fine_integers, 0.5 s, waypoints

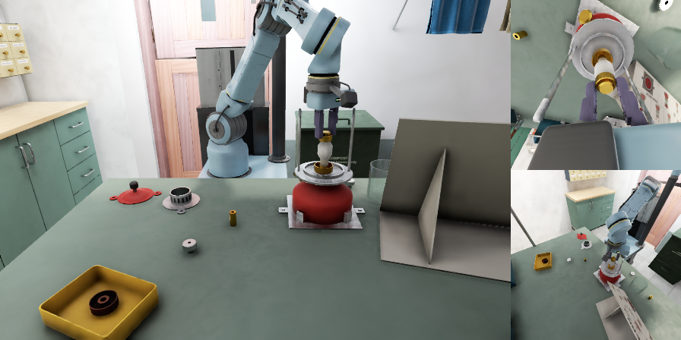R 487 274 202, 0 1 -100, -60 80 0, 27. Base. Camera 1184 180 405, -92 -7 -39, -6 100 -3
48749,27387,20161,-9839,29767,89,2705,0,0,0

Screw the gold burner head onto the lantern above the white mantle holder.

48788,27415,20120,-9717,29806,71,4178,-1,47,0
